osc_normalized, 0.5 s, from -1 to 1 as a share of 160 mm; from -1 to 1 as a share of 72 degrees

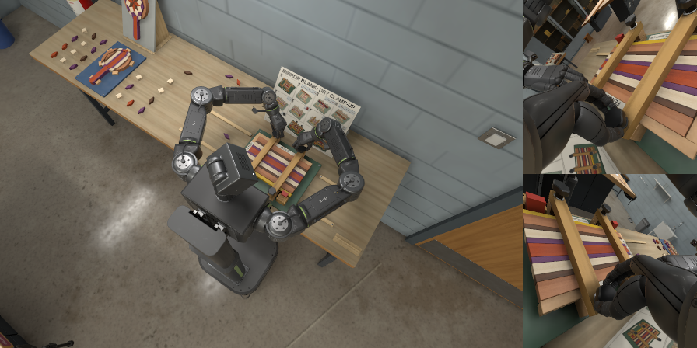R 501 -82 108, -1 0 -100, -57 82 1, 27, tips 15 19 104, 20 57 105, 5 59 105, -8 34 53, -18 33 48. L 508 68 107, 0 -1 -100, 40 92 -1, 27, tips 13 -19 104, 21 -60 105, 5 -59 105, -8 -36 47, -19 -35 42. Base. Camera -157 -294 1355, 33 22 -92, 56 -83 0

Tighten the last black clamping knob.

[0.000, -0.004, 0.001, -0.002, -0.003, -0.319, 0.72, 0.000, 0.010, -0.002, -0.002, -0.010, -0.002, -0.005, -0.012, -0.002, 0.001, -0.001, -0.018, 0.000, 0.000, -0.015, -0.001, -0.002, 0.001, 0.000, 0.000, 0.000, 0.69, 0.000, 0.000, 0.000, 0.000, 0.000, 0.000, 0.000, 0.000, 0.000, 0.000, 0.000, 0.000, 0.000, 0.000, 0.000, 0.000, 0.000, 0.000]
